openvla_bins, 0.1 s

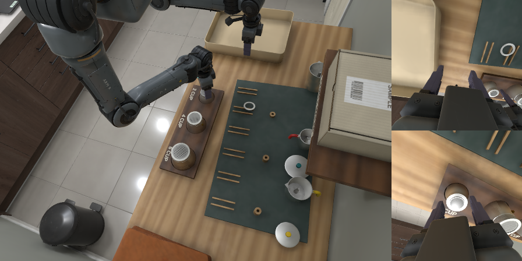R 45 -182 1085, 12 43 89, 29 84 -45, 62. L 232 -365 1049, 13 44 89, -33 87 -38, 62. Base. Camera 970, -13 -44 -89

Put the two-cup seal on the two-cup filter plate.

128 128 128 128 128 128 168 128 128 128 128 128 128 169 128 128 128
